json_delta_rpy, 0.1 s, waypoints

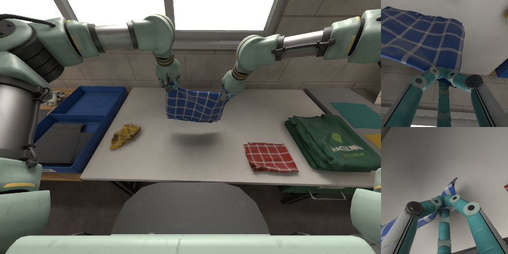R 600 -162 1079, 40 7 -91, -85 -35 -40, 0, tips 0 -6 147, 6 2 148, -9 5 149. L 616 82 1125, 44 -1 -90, -52 81 -26, 0, tips 0 6 148, 7 -2 149, -8 -6 149. Base. Head 0 49. Camera 105 -1 1430, 66 0 -75, 0 -100 0

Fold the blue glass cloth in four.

{"right": {"position": {"x": 8.0, "y": -12.6, "z": 9.5}, "rotation": {"roll": -4.9, "pitch": 1.2, "yaw": 3.9}, "grip": 0.22, "thumb": {"thumb_x": 0.0, "thumb_y": 23.6, "thumb_z": -15.4}, "index": {"index_x": -28.4, "index_y": -15.4, "index_z": -24.1}, "middle": {"middle_x": 32.2, "middle_y": -17.8, "middle_z": -25.6}}, "left": {"position": {"x": 3.2, "y": -5.7, "z": -20.2}, "rotation": {"roll": 4.2, "pitch": 1.9, "yaw": -7.4}, "grip": 0.24, "thumb": {"thumb_x": 0.0, "thumb_y": -24.2, "thumb_z": -15.8}, "index": {"index_x": -32.9, "index_y": 16.7, "index_z": -26.7}, "middle": {"middle_x": 32.4, "middle_y": 20.0, "middle_z": -26.2}}, "base": {"forward": 0.0, "left": -0.1, "turn_left": 0.0}, "head": {"pan": 0.5, "tilt": -0.1}}
